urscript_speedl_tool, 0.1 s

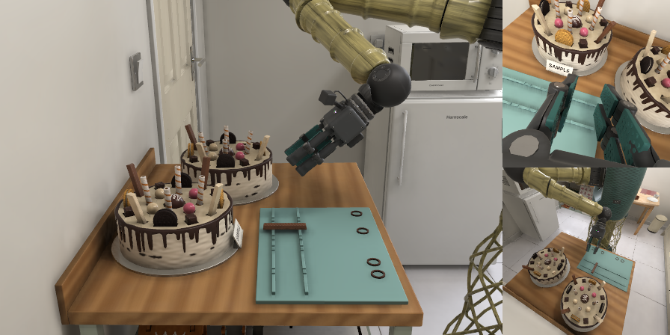R 93 362 1010, -76 64 -3, -2 2 100, 35. Base. Camera 512, -1 35 94, 100 2 0

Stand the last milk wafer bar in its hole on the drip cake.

speedl(in_tool([-0.156, -0.141, 0.065, -0.13, 0.11, 0.03]), a=5)
rq_move(176)
set_base([0.000, 0.000, 0.00])
